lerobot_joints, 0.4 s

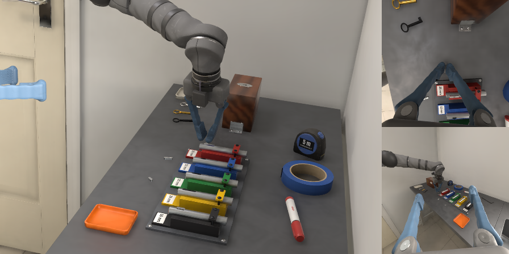R joints -15 53 6 143 -114 30 -31, 441 -170 264, 68 73 -7, 73 -67 15, 124. L joints 82 17 -97 48 -133 100 82, 699 232 30, 4 24 -97, 98 -20 0, 4. Camera 886 -983 620, -17 89 -42, 97 22 8
{"right_j1.pos": -15.2, "right_j2.pos": 52.6, "right_j3.pos": 6.1, "right_j4.pos": 143.5, "right_j5.pos": -114.2, "right_j6.pos": 30.4, "right_j7.pos": -31.0, "right_grip.pos": 100, "left_j1.pos": 82.0, "left_j2.pos": 16.8, "left_j3.pos": -97.2, "left_j4.pos": 48.2, "left_j5.pos": -133.4, "left_j6.pos": 100.0, "left_j7.pos": 81.6, "left_grip.pos": 3}

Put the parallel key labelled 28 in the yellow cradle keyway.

{"right_j1.pos": -15.1, "right_j2.pos": 52.6, "right_j3.pos": 6.0, "right_j4.pos": 143.5, "right_j5.pos": -114.3, "right_j6.pos": 30.4, "right_j7.pos": -31.0, "right_grip.pos": 100, "left_j1.pos": 80.0, "left_j2.pos": 17.0, "left_j3.pos": -96.3, "left_j4.pos": 46.7, "left_j5.pos": -133.0, "left_j6.pos": 97.4, "left_j7.pos": 81.6, "left_grip.pos": 6}
